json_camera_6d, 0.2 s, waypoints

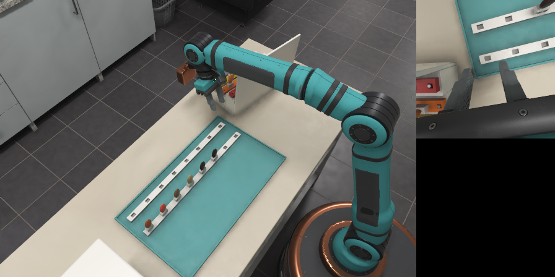R 33 -128 1263, 26 72 64, -64 63 -44, 38. Base. Camera 1096, 0 -58 -81
{"arm": {"position": [0.033, -0.128, 1.263], "rotation": [0.722, 0.292, -0.628, -0.640, 0.627, -0.444], "gripper": 0.038}, "base": [0.000, 0.000, 0.000]}

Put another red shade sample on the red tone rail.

{"arm": {"position": [0.021, -0.070, 1.244], "rotation": [0.704, 0.311, -0.639, -0.663, 0.610, -0.433], "gripper": 0.038}, "base": [0.000, 0.000, 0.000]}
